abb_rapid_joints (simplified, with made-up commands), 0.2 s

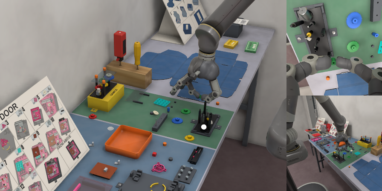R joints 37 20 24 128 -25 36 -2, 475 -113 93, 6 -2 -100, 99 -14 7, 5, tips 0 -17 157, 30 103 172, 0 12 160, -30 102 173. Torso joints 732. Base. Camera -36 1360 1002, 39 -77 -50, -89 -46 1
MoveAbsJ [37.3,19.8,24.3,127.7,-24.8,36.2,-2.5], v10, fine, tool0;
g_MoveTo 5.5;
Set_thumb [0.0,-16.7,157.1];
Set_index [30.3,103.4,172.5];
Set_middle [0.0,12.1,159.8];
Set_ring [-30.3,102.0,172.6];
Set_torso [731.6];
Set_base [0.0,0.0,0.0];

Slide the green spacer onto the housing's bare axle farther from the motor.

MoveAbsJ [40.6,16.8,27.8,132.7,-22.7,34.5,-11.2], v200, fine, tool0;
g_MoveTo 0.0;
Set_thumb [0.0,-13.7,156.1];
Set_index [30.3,101.9,173.5];
Set_middle [0.0,8.2,158.2];
Set_ring [-30.3,100.2,173.3];
Set_base [-0.1,0.0,0.0];
